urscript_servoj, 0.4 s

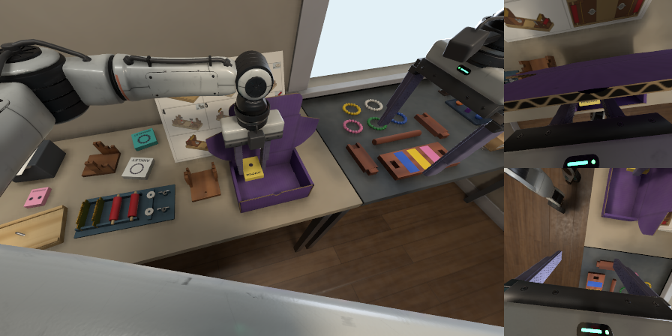R joints 115 51 -104 101 106 -93 -64, 456 -261 1063, 0 0 -100, 92 39 0, 128. L joints 86 21 -93 94 86 -86 95, 453 57 918, -1 1 -100, 39 -92 -1, 51. Torso joints 396. Base. Head 8 55. Camera 142 10 1354, 57 8 -81, 15 -99 0
servoj([1.9989, 0.8979, -1.8112, 1.7666, 1.8457, -1.6175, -1.1255]) # right
rq_move(0) # right
servoj([1.5046, 0.3709, -1.6217, 1.6334, 1.5078, -1.5083, 1.6636]) # left
rq_move(153) # left
set_torso([0.396])
set_base([0.000, 0.000, 0.0000])
set_head([0.1460, 0.9524])

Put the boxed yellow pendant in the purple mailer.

servoj([1.9987, 0.8985, -1.8109, 1.7661, 1.8464, -1.6174, -1.1266]) # right
servoj([1.3980, 0.3366, -1.7050, 1.5538, 1.4046, -1.3809, 1.6415]) # left
rq_move(158) # left
set_base([0.000, 0.000, -0.0003])
